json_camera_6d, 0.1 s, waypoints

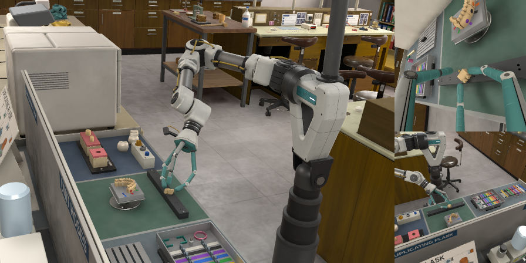R -87 173 1472, -31 83 -47, 14 53 84, 36, tips 0 -24 200, 21 13 199, -21 12 199. Base. Camera 784, 8 -92 -39
{"arm": {"position": [-0.087, 0.173, 1.472], "rotation": [-0.941, -0.192, 0.277, 0.140, 0.525, 0.839], "gripper": 0.036, "thumb": [0.000, -0.024, 0.200], "index": [0.021, 0.013, 0.199], "middle": [-0.021, 0.012, 0.199]}, "base": [0.000, 0.000, 0.000]}

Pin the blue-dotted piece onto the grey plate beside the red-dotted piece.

{"arm": {"position": [-0.090, 0.183, 1.468], "rotation": [-0.935, -0.198, 0.293, 0.147, 0.535, 0.832], "gripper": 0.035, "thumb": [0.000, -0.024, 0.200], "index": [0.021, 0.013, 0.199], "middle": [-0.021, 0.012, 0.199]}, "base": [0.000, -0.001, 0.000]}
